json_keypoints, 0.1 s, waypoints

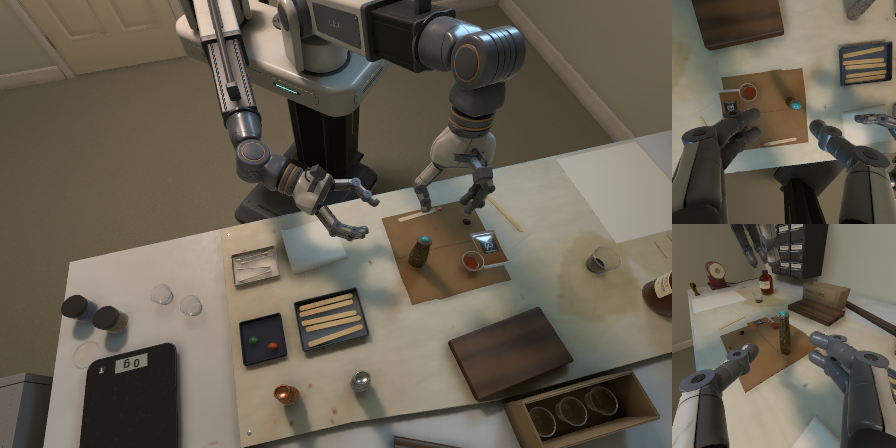R 403 495 125, -16 95 -27, 99 17 1, 56, tips 0 -37 146, 12 36 146, -12 36 147. L 353 627 206, 21 13 -97, 58 -81 2, 54, tips 0 37 145, 12 -34 147, -12 -34 146. Camera 734 647 728, -41 -28 -87, -52 85 -3
{"right": {"points": [422.6, 381.5, 157.9, 365.9, 489.0, 125.2, 440.3, 501.8, 125.6], "thumb": [0.0, -37.1, 145.6], "index": [11.5, 35.6, 146.3], "middle": [-11.5, 35.5, 146.8]}, "left": {"points": [327.1, 611.0, 321.7, 374.1, 596.9, 206.2, 331.2, 657.0, 205.0], "thumb": [0.0, 37.4, 145.3], "index": [11.5, -33.5, 146.6], "middle": [-11.5, -33.6, 146.3]}}

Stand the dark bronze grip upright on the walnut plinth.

{"right": {"points": [423.5, 373.8, 167.9, 366.5, 481.2, 135.6, 441.0, 494.3, 136.1], "thumb": [0.0, -37.2, 145.6], "index": [11.5, 35.4, 146.2], "middle": [-11.5, 36.8, 146.8]}, "left": {"points": [300.7, 613.9, 307.7, 360.4, 597.7, 198.0, 328.6, 666.5, 196.8], "thumb": [0.0, 36.8, 145.3], "index": [11.5, -36.2, 146.6], "middle": [-11.5, -36.3, 146.3]}}
